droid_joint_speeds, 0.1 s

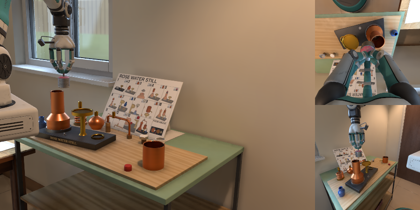R joints -45 19 97 0 64 -3, 436 378 318, 0 -1 -100, 67 74 -1, 10, tips 0 -11 147, 11 -4 147, 8 11 146, -8 11 147, -12 -4 147. Torso joints 774. Base. Camera -105 -936 492, 62 75 -23, 78 -63 3

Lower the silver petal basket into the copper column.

[-0.18, 0.14, -0.11, 0.00, -0.03, 0.18, 1.00, 0.000, 0.000, 0.000, 0.000, 0.000, 0.000, 0.000, 0.000, 0.000, 0.000, 0.000, 0.000, 0.000, 0.000, 0.000, 0.000, 0.000, 0.000, 0.00]
